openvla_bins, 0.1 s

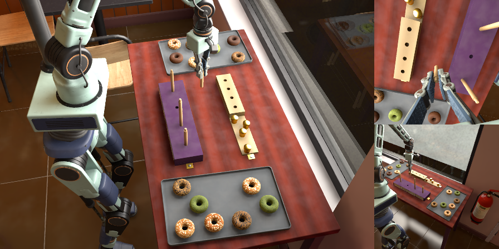R 54 -195 1418, 1 64 77, -76 51 -41, 11. Base. Camera 1113, -1 -64 -76

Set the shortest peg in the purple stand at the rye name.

113 137 120 128 128 128 0 128 128 128
